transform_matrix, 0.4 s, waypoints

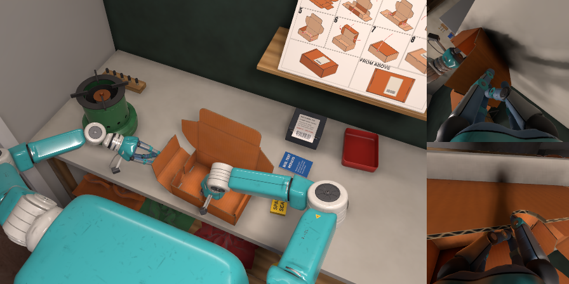R 414 5 881, 25 25 -94, 66 66 35, 0, tips 0 21 111, 18 0 129, 0 25 130, -15 0 129. L 431 214 929, 22 -86 -46, -18 42 -89, 0, tips 0 -20 110, 18 0 131, 0 -26 132, -17 0 131. Base. Camera -138 -227 1945, 56 23 -80, 39 -92 1
right matrix: -0.710 0.660 0.246 0.414 0.705 0.664 0.251 0.005 0.002 0.351 -0.936 0.881; gripper: 0.000; thumb: 0.000 0.021 0.111; index: 0.018 0.000 0.129; middle: 0.000 0.025 0.130; ring: -0.015 0.000 0.129
left matrix: -0.958 -0.178 0.224 0.431 -0.280 0.423 -0.862 0.214 0.059 -0.889 -0.455 0.929; gripper: 0.000; thumb: 0.000 -0.020 0.110; index: 0.018 0.000 0.131; middle: 0.000 -0.026 0.132; ring: -0.017 0.000 0.131
base: 0.000 0.000 0.000

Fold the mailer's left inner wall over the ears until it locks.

right matrix: -0.709 0.665 0.235 0.413 0.706 0.669 0.235 0.001 -0.001 0.332 -0.943 0.870; thumb: 0.000 0.022 0.109; index: 0.034 0.000 0.132; middle: 0.000 0.022 0.130; ring: -0.031 0.000 0.132
left matrix: -0.999 -0.011 0.037 0.437 -0.038 0.526 -0.850 0.158 -0.010 -0.851 -0.526 0.948; thumb: 0.000 -0.021 0.108; middle: 0.000 -0.021 0.131; ring: -0.018 0.000 0.131
